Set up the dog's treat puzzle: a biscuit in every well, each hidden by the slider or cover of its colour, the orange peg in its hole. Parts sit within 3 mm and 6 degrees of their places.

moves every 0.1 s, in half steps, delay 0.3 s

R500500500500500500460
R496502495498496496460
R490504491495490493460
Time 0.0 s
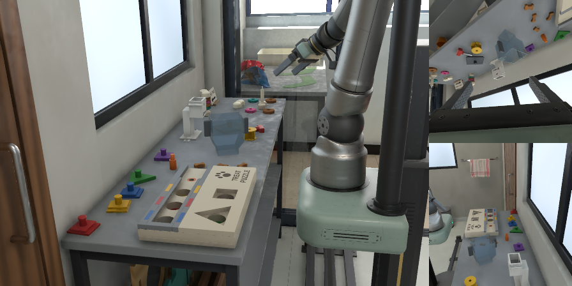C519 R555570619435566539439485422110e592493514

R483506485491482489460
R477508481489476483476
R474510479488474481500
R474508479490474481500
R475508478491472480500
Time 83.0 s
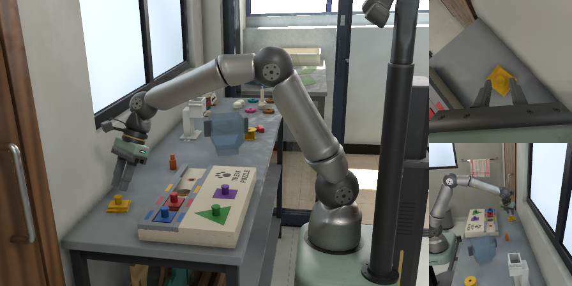C519 R431627530467590471434500575034e535548530

R496534495
R499528498
R499520498
R500510500
hold
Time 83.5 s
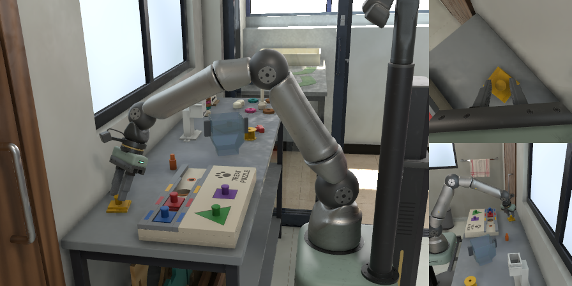C519 R430635528467590471434500575034e532550530

hold
R500498500500500500466
hold
hold
hold
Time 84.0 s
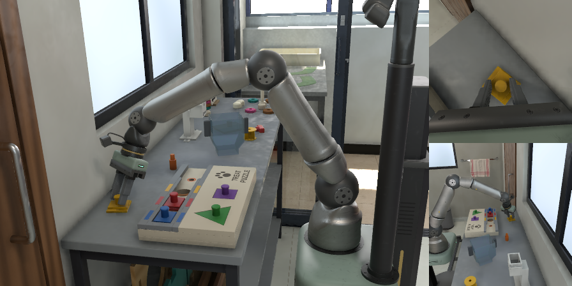C519 R430637528467590471434500575021e532550530

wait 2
R500474500
R501446502500502500500
R509424507500512500500
R518420512500520500500
R527436519500528500500
R531466522500534500500
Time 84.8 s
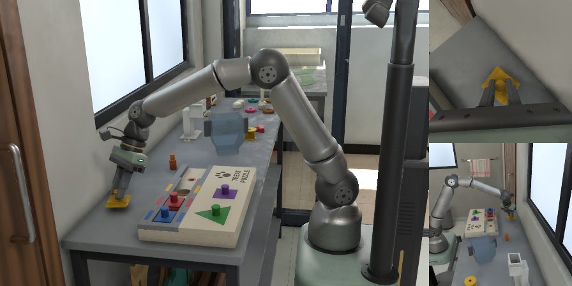C519 R430629529466590471435500576020e536548530

R533488523500536500500
R535496522500536500500
R534500525500536500500
R534500525500536500500
R533500523499536498500
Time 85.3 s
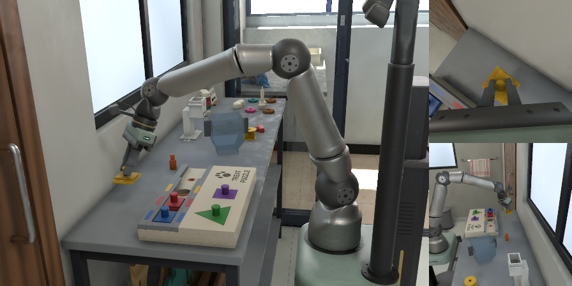C519 R439617535458589484463500593020e550542529

R535500522499538498500
R536500524502538499500
R536500524502536499500
R534500525500536500500
R536500524500536500500
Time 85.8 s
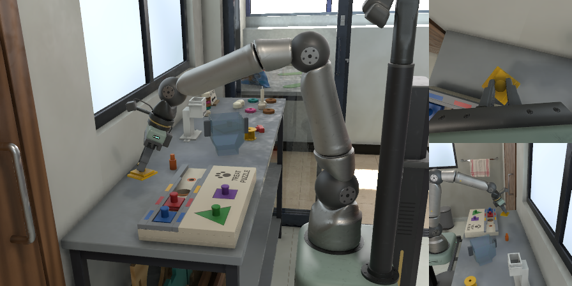C519 R448617540456590497494500600020e561539530

R536500524500536500500
R536500524500538500500
R536500524499538498500
R537500521499536498500
R537500521500536500500
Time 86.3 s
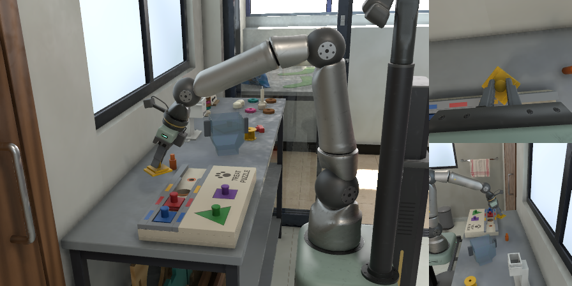C519 R458617547457589513528500596020e570538533

R538500523500536500500
R538502523500538500500
R538504523500538500500
R538504523500536500500
R538508523499536498500
